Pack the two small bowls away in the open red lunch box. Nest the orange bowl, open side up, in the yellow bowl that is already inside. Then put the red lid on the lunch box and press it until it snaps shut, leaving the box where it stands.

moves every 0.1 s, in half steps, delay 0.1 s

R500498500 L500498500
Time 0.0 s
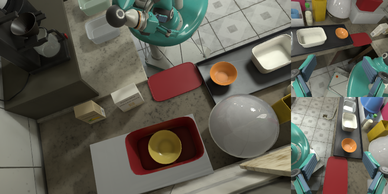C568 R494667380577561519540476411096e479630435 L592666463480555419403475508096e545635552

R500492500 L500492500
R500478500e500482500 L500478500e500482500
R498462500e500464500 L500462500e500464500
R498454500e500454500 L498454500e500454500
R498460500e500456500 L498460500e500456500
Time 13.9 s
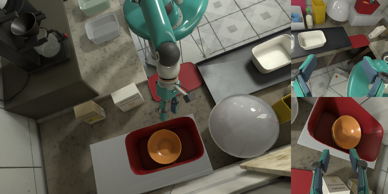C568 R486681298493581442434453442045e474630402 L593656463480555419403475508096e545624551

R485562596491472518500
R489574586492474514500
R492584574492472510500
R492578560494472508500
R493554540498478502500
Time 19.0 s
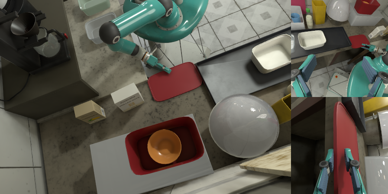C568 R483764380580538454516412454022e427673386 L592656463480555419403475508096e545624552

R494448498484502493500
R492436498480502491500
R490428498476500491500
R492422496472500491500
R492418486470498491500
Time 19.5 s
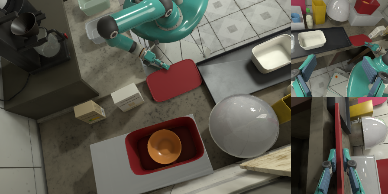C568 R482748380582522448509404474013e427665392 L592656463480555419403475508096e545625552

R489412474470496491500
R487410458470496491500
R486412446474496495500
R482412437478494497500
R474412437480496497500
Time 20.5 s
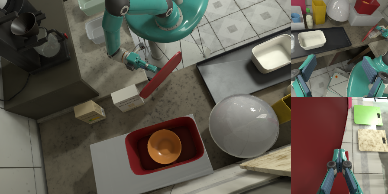C568 R468708356587498450503400509000e445643397 L592656463480555419403475508096e545624552

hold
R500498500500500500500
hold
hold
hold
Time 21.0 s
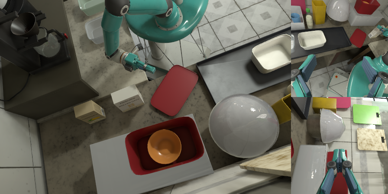C568 R468708355587497450502401510000e445644397 L592656463480555419403475508096e545625552

hold
R504506498510502500540
R508516494522506503540
R512524490530508505540
R516528491534508505540
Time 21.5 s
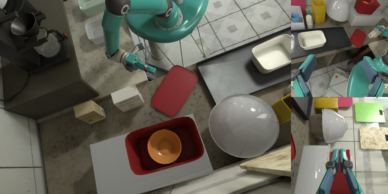C568 R469710355586502449503400502006e446643397 L592656463480555419403475508096e545625552

R516530491536510503540
R516530491538510505538
R514530490538510505500
R516530491538510505500
R516530491538510505500
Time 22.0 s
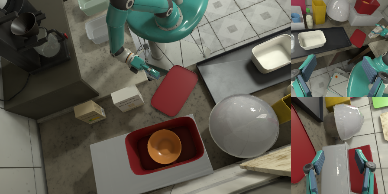C568 R473719352580525446506406466070e452638399 L592656463480555419403475508096e545625552

R516530493538510505500
R516530493538510505500
R516532493536510505500
R516532493536510505500
R516530495538512505500
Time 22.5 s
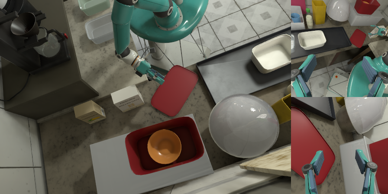C568 R478728350574546451505424435070e457636399 L592656463480555419403475508096e545625552

R518530495538512505500
R520532497536512505500
R520532497536512505500
R518532497536512505500
R520534497536512505500
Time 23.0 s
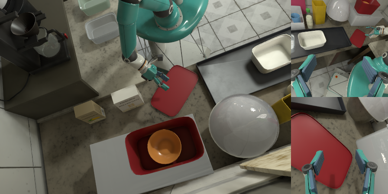C568 R483737348567564463499450413070e461635398 L592656463480555419403475508096e545624552

R522534497538512505500
R522536499538512505500
R522536499536514505500
R524534501534514505500
R522532501532514505500
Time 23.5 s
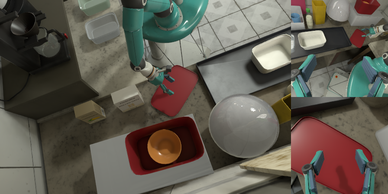C568 R489747348560577480490482402070e463639392 L592656463480555419403475508096e545625552

R518528501528510505500
R514520500520508503500
R508508500510506502500
hold
hold
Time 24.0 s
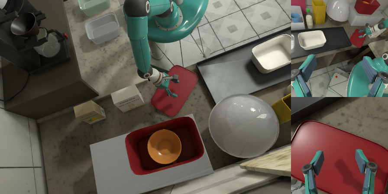C568 R493753348556582490483500401070e464642388 L592656463480555419403475508096e545624552

hold
R498516500
R498534500
R498536500
R498528500
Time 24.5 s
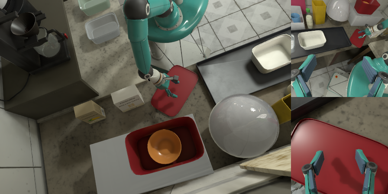C568 R493757348556582490483500401070e464644385 L593656463480555419403475508096e545625552

R498522500500500500500
R500516502
R500508500
R500506502
R498506510500504500500
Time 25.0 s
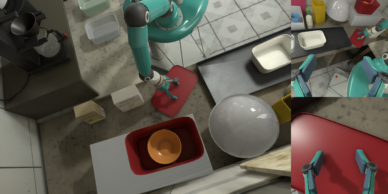C568 R493762348557582490483500401070e463648382 L592656463480555419403475508096e545624552

R493506520500510500500
R491506530502512500500
R491506534502514502500
R491506532502514502500
R491506532504512500500
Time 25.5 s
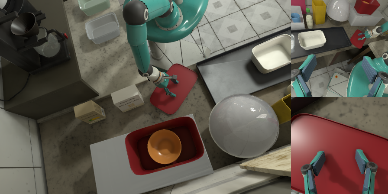C568 R491762353555582484474498403070e462645385 L592656463480555419403475508096e545624552

R489506532504512500500
R489506532504514500500
R491506532504514500500
R493506530504512500500
R495506520504508502500
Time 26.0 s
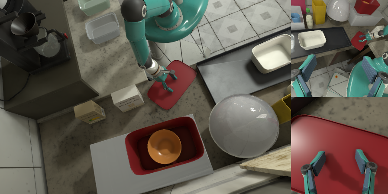C568 R489762359554581478465498407070e460644387 L593656463480555419403475508096e545624552

R498502510
R500480506504502500500
R496458506500498498500
R478448513492490498500
R459454525484480499500
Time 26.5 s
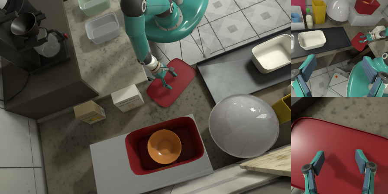C568 R489758361553582477462499408070e461640391 L592656463480555419403475508096e545625552

R449464528478476499500
R447476528476474499500
R451486530476474499500
R457492531474474499500
R461498527474476501500
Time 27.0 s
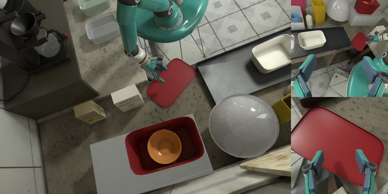C568 R475749370559576473484478404070e455636399 L593656463480555419403475508096e545625552

R467504525472476503500
R473510523472478503500
R479512521472478503500
R483514519472478503500
R487516518470478501500
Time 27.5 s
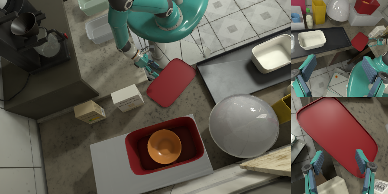C568 R468751376564570467503456410070e448640398 L592656463480555419403475508096e545625552

R491516516470480503500
R493516516472480503500
R496514514472478503500
R498514512470480503500
R502512510468482503500
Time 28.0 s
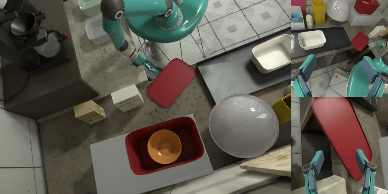C568 R465756380570561462521431430070e436651396 L592656463480555419403475508096e545625552

R506508508468484503500
R512502508466488503500
R520498513464492501500
R525496517466496497500
R527494519468500495500
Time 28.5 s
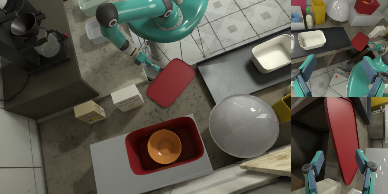C568 R469758383573548452529414458070e427660396 L592656463480555419403475508096e545625552

R523492517474502497500
R518492513480504497500
R510494506
hold
hold
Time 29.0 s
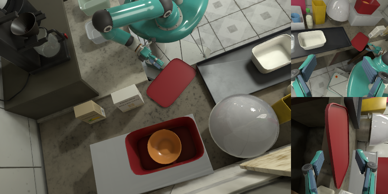C568 R473757386573537443526407473070e421667398 L592656463480555419403475508096e545625552

hold
R508518504496498500475
R516538505494496500500
R522540497494496498500
R526530489
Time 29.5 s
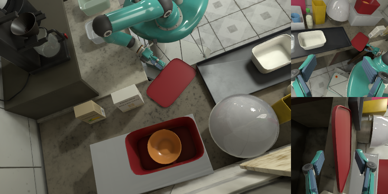C568 R476763386575535443526406477060e418676395 L592656463480555419403475508096e545625552

R529516485
R525504483
R514498488500500500500
R504498496
hold
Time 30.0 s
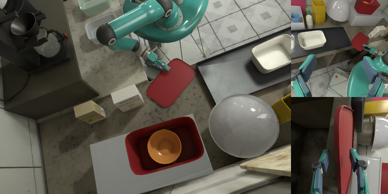C568 R481765383575534444526406477045e421680390 L592656463480555419403475508096e545624552

hold
R500498500500500500460
R500498500500500500460
R500498500500500500460
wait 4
R500498500500500500460
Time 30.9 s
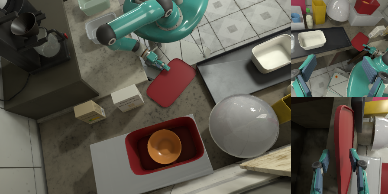C568 R481765383575534444526406477041e421680390 L592656463480555419403475508096e545625552

R500498500500500500469
hold
hold
hold
R498498500502500500500
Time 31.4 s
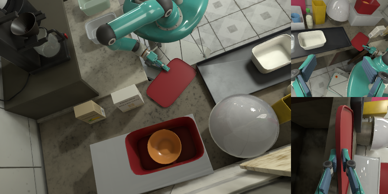C568 R481765383575532443525405479010e420681390 L592656463480555419403475508096e545624552

R498480496496500494500
R500460492490500488500
R500446490487500484500
R500438490485500481500
R500434490485500477500
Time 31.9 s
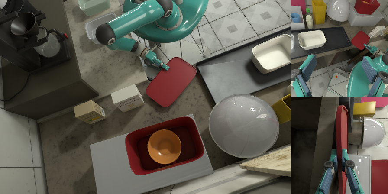C568 R481756382579518441514402488007e420679391 L592656463480555419403475508096e545625552

R498432486487500474500
R497432478493500468500
R495436470501500462500
R493442464511498462500
R491448462521496463500
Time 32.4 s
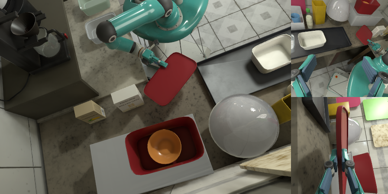C568 R481740377580496440490401494007e423675389 L592656463480555419403475508096e545625552

R491450462527498463500
R493452462531500465500
R493450464533500467500
R491448464535498467500
R491446464535500465500
